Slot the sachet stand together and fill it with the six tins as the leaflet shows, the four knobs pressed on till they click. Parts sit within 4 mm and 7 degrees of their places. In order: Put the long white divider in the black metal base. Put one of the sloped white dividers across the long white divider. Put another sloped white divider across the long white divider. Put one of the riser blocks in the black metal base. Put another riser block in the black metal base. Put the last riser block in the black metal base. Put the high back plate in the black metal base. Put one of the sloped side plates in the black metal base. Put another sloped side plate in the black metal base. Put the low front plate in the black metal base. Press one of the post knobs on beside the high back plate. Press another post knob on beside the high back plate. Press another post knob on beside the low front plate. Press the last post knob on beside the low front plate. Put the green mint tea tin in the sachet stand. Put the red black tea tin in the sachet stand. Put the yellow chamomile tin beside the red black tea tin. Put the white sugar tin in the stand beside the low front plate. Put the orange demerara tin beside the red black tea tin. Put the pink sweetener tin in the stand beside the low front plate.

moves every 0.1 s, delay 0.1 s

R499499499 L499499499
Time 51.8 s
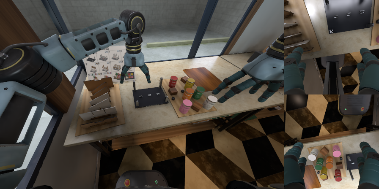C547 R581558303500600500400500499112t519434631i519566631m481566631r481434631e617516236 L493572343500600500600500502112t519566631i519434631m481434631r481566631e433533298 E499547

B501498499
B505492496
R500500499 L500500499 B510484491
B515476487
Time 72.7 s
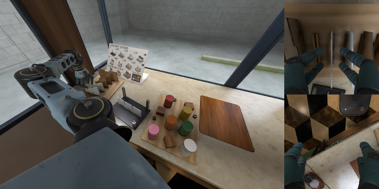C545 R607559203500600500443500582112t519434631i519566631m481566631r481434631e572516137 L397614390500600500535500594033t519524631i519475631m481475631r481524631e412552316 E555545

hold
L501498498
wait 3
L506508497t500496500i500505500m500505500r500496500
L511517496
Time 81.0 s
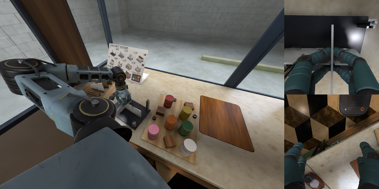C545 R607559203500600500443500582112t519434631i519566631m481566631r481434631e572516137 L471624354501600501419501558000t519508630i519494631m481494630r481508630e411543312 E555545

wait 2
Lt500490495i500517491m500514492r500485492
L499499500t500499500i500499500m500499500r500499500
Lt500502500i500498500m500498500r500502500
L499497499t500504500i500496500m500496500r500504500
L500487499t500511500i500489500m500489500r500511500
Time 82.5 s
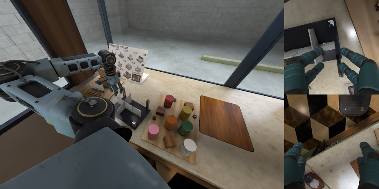C545 R607559203500600500443500582112t519434631i519566631m481566631r481434631e572516137 L453604366501600500442501581033t519525631i519475631m481476631r481524631e407544305 E555545

L433496547500536501500e504505511
L433502547501536501500e507506518
L433507546501536501500e510508523
L434512546501535501500
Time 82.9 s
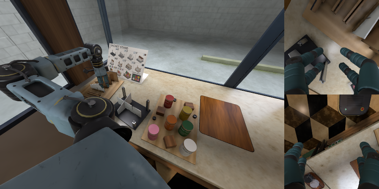C545 R607559203500600500443500582112t519434631i519566631m481566631r481434631e572516137 L432603382502600499479502598033t519525631i519475631m481476631r481524631e410546311 E555545

L435516545502535502500
L438518542502533502500
L445518537502530502500
L459519527502522502500
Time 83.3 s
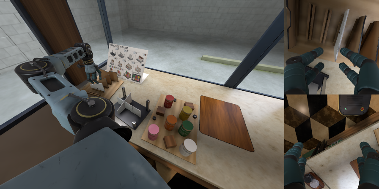C545 R607559203500600500443500582112t519434631i519566631m481566631r481434631e572516136 L411608397502600498519501598033t519525631i519475631m481476631r481524631e418550324 E555545

L474520517502514503500
L486514508
hold
hold
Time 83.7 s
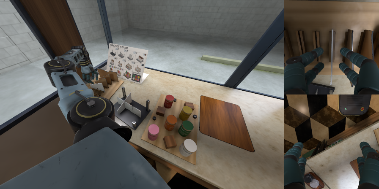C545 R607559203500600500443500582112t519434631i519566631m481566631r481434631e572516136 L402614403501600499534501594033t519525631i519475631m481476631r481524631e424552330 E555545

L499500500
hold
hold
hold
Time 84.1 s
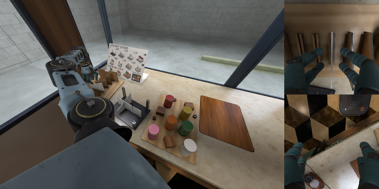C545 R607559203500600500443500582112t519434631i519566631m481566631r481434631e572516136 L402615403500600500534500594033t519525631i519475631m481476631r481524631e424552330 E555545

L508507496t500496500i500505500m500505500r500495500
L515516493
L518523492500500499500i500505500
L515524493t500496500i500505500m500505500r500495500
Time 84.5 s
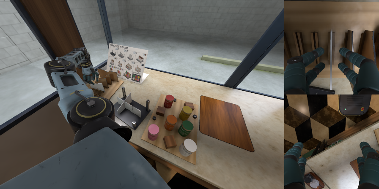C545 R607559203500600500443500582112t519434631i519566631m481566631r481434631e572516136 L405618402499600500534500594026t519522631i519479631m481479631r481521631e422552328 E555545

L509520496i500505500m500504500r500496500
L504514497t500496500i500505500m500504500r500496500
Lt500496500i500505500m500504500r500496500
Li500505500m500504500r500496500
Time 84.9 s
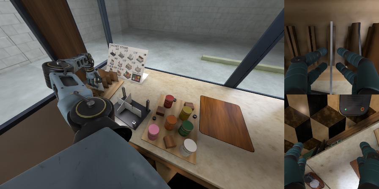C545 R607559203500600500443500582112t519434631i519566631m481566631r481434631e572516136 L408625401500600500534500594017t519518631i519484631m481484631r481516631e421553328 E555545

Lt500496500i500505500m500504500r500496500
L500499499t500496500i500505500m500504500r500496500
Li500505500m500504500r500496500
Lt500496500i500505500m500504500r500496500
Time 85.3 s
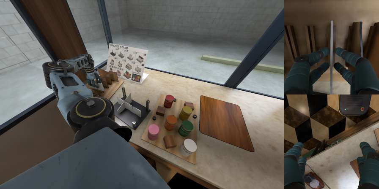C545 R607559203500600500443500582112t519434631i519566631m481566631r481434631e572516136 L408625401500600500534500594006t519513631i519490631m481488631r481512631e421553328 E555545

Lt500496500i500505500m500504500r500496500
Li500501500m500504500r500500501
Lt500501500m500505500r500501500
Lt500497499i500508497m500505498r500493497
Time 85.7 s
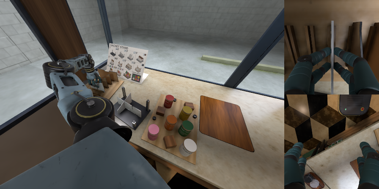C545 R607559203500600500443500582112t519434631i519566631m481566631r481434631e572516137 L408625401500600500534500594002t519510631i519492632m481492631r481510632e421553328 E555545

Lt500489495i500520490m500516491r500481490
Lt500481490i500529482m500525484r500471482
Lt500480489i500530480m500527482r500469480
Lr500470481
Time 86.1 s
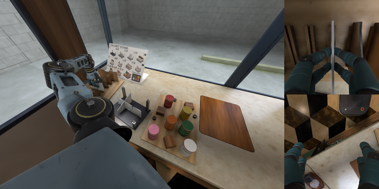C545 R607559203500600500443500582112t519434631i519566631m481566631r481434631e572516136 L408625401500600500534500594000t519508630i519495631m481494630r481508630e421553328 E555545

hold
hold
L501498499
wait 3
L501484498e495499494
L505470495501498500500e489495487
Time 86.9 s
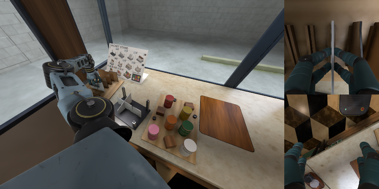C545 R607559203500600500443500582112t519434631i519566631m481566631r481434631e572516136 L408624401500600500534500594000t519508630i519495631m481494630r481508630e421553327 E555545

L519458484501491500500
L535453472500483500500
L549451462500476500500
L557451456500472500500e479484463
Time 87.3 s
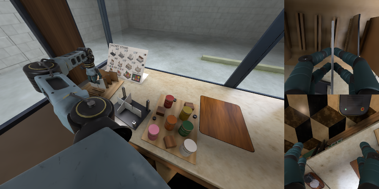C545 R607559203500600500443500582112t519434631i519566631m481566631r481434631e572516136 L418610394500600501519499598000t519508630i519495631m481494630r481508630e414548317 E555545

L562454453499470499500
L564458451499469499500
L566465449499468499500
L569474447498467499500e495492486
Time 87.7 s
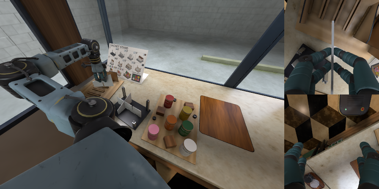C545 R607559203500600500443500582112t519434631i519566631m481566631r481434631e572516137 L438595379499600502484498599000t519508630i519495631m481494630r481508630e409543307 E555545

L571485446498466498500e497496492
L572495445498465498500e500498500
L572505445498465498500e503498507
L571512446498465498500e507499516
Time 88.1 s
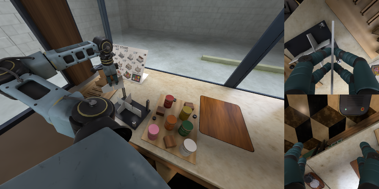C545 R607559203500600500443500582112t519434631i519566631m481566631r481434631e572516137 L462592361499600502447498585000t519508630i519495631m481494630r481508630e408541306 E555545

L567517448499467498500e511501523
L561520453499470498500
L544525465499478498500
L526527478498487498500
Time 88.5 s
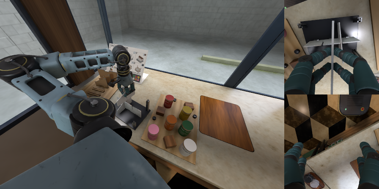C545 R607559203500600500443500582112t519434631i519566631m481566631r481434631e571516137 L482599346499600502422498562000t519508630i519495631m481494630r481508630e412541315 E555545

L512521488
L504512494499498499500
hold
hold
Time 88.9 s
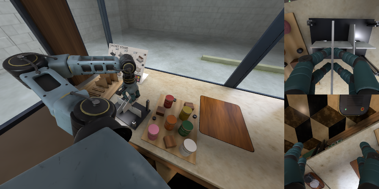C545 R607559203500600500443500582112t519434631i519566631m481566631r481434631e572516137 L485604343500600501418500558000t519508630i519495631m481494630r481508630e414541317 E555545

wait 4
L499500500
hold
hold
L498509500
L498518501500499500500
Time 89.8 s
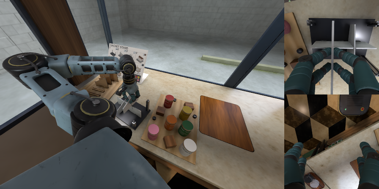C545 R607559203500600500443500582112t519434631i519566631m481566631r481434631e572516137 L485605344500600501419500558000t519508630i519495631m481494630r481508630e414541317 E555545

L498524501
L499523501
L499516499
L499508499
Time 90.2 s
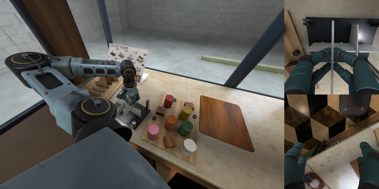C545 R607559203500600500443500582112t519434631i519566631m481566631r481434631e572516137 L485612344500600500418500557000t519508630i519495631m481494630r481508630e415541318 E555545

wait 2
L500500499
hold
L500501499
L499503500
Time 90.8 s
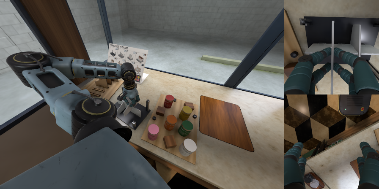C545 R607559203500600500443500582112t519434631i519566631m481566631r481434631e572516137 L485614344500600501418500557000t519508630i519495631m481494630r481508630e415541318 E555545

L499505500
L499506500
L499507499
L499507499
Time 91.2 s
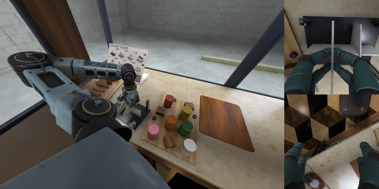C545 R607559203500600500443500582112t519434631i519566631m481566631r481434631e572516137 L485615344500600500418500557000t519508630i519495631m481494630r481508630e415541319 E555545

L499499499
L499499500
hold
hold
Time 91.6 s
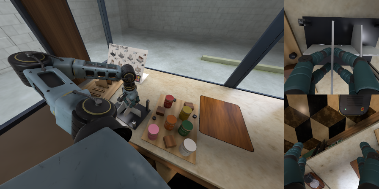C545 R607559203500600500443500582112t519434631i519566631m481566631r481434631e572516137 L485616344500600501418500557000t519508630i519495631m481494630r481508630e415541319 E555545

hold
hold
hold
L500497500500500501500
L501495500
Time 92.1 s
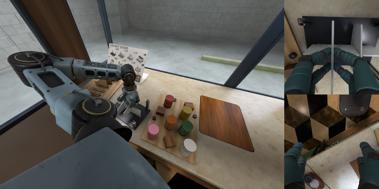C545 R607559203500600500443500582112t519434631i519566631m481566631r481434631e572516137 L485615344500600500418500557000t519508630i519495631m481494630r481508630e415541319 E555545

hold
hold
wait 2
L499500498
L499501498501500499500
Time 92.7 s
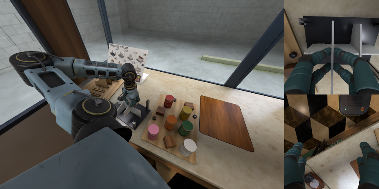C545 R607559203500600500443500582112t519434631i519566631m481566631r481434631e572516137 L485614344499600500418499557000t519508630i519495631m481494630r481508630e415541319 E555545

L499503498
L499505498
L500506498t499482491m500527482r500471482
L500506499
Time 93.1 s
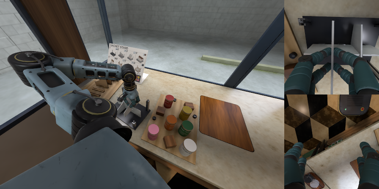C545 R607559203500600500443500582112t519434631i519566631m481566631r481434631e572516137 L485616344500600501418499557000t519508630i519495631m481494630r481508630e415541319 E555545

L499499500
L500499500
hold
hold
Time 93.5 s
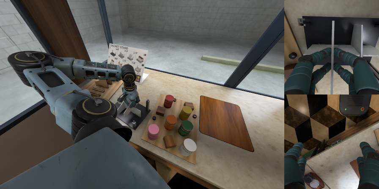C545 R607559203500600500443500582112t519434631i519566631m481566631r481434631e572516137 L485615344500600501418499557000t518508630i519495631m481494630r481508630e415540319 E555545

L499500499
hold
L499499499
L500497499
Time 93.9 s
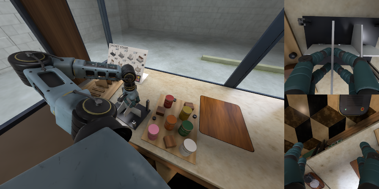C545 R607559203500600500443500582112t519434631i519566631m481566631r481434631e572516137 L485616344500600501418499557000t518508630i519495631m481494630r481508630e415540319 E555545

L499494499
hold
hold
L500498499
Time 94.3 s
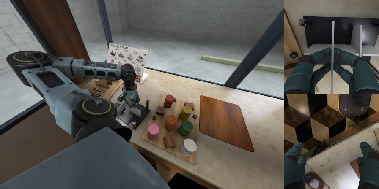C545 R607559203500600500443500582112t519434631i519566631m481566631r481434631e572516137 L485614344500600501418500557000t518508630i519495631m481494630r481508630e415540318 E555545

L500499499
L500499499499501500500
hold
hold
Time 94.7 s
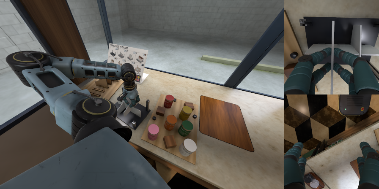C545 R607559203500600500443500582112t519434631i519566631m481566631r481434631e572516137 L485614344500600501418500558000t518508630i519495631m481494630r481508630e415540318 E555545

hold
L500500500
L500502502500499500500
L500503502
L500505502
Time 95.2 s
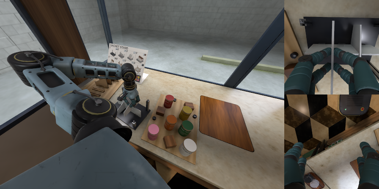C545 R607559203500600500443500582112t519434631i519566631m481566631r481434631e572516137 L485615344500600500418500557000t518508630i519495631m481494630r481508630e415540319 E555545

L500506501
L500507500
L499507499
L499499499
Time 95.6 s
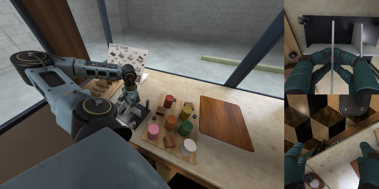C545 R607559203500600500443500582112t519434631i519566631m481566631r481434631e572516137 L485616345500600501418500557000t518508630i519495631m481494630r481508630e416541320 E555545

L499499500
hold
hold
hold
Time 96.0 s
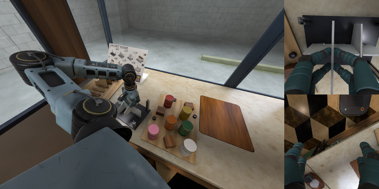C545 R607559203500600500443500582112t519434631i519566631m481566631r481434631e572516137 L485615344500600500418500557000t518508630i519495631m481494630r481508630e416540319 E555545

hold
L499497499501499500500
L500495499
L500494499
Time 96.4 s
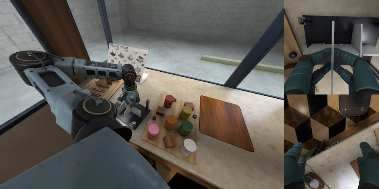C545 R607559203500600500443500582112t519434631i519566631m481566631r481434631e572516137 L485615344500600501418500557000t518508630i519495631m481494630r481508630e415540319 E555545

hold
L499498500
hold
hold
hold
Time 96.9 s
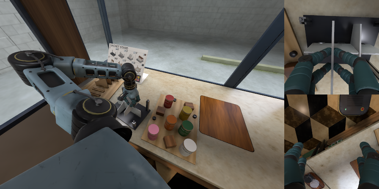C545 R607559203500600500443500582112t519434631i519566631m481566631r481434631e572516137 L485614345500600501418500557000t518508630i519495631m481494630r481508630e415540319 E555545

L499500498
L498501496
L497502495500501500500
L498504496
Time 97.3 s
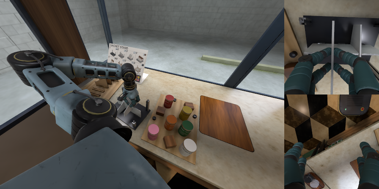C545 R607559203500600500443500582112t519434631i519566631m481566631r481434631e572516137 L485615344500600501418500557000t518508630i519495631m481494630r481508630e415540318 E555545

L499505498
L499506499t501482490i499529480m499527481r499471482
L499507499
L499499500
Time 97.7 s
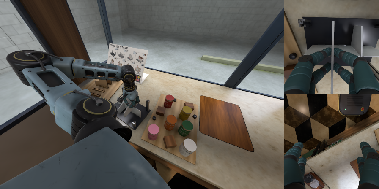C545 R607559203500600500443500582112t519434631i519566631m481566631r481434631e572516137 L485616344500600501418499557000t519508630i519495631m481494630r481508630e415540319 E555545

L499499500
hold
hold
hold
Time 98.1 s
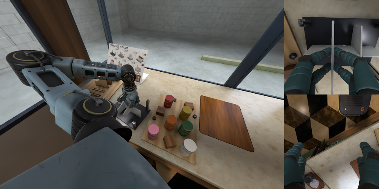C545 R607559203500600500443500582112t519434631i519566631m481566631r481434631e572516137 L484616343500600501418500557000t519508630i519495631m481494630r481508630e415540318 E555545

hold
L500497500
L500495500
L500495500
L499496499
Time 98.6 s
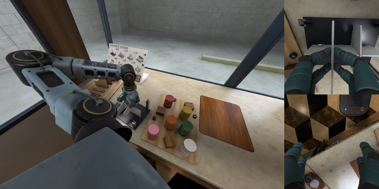C545 R607559203500600500443500582112t519434631i519566631m481566631r481434631e572516137 L485615344500600501418499557000t519508630i519495631m481494630r481508630e415540318 E555545

hold
hold
hold
L500500500499500500500
L501501500
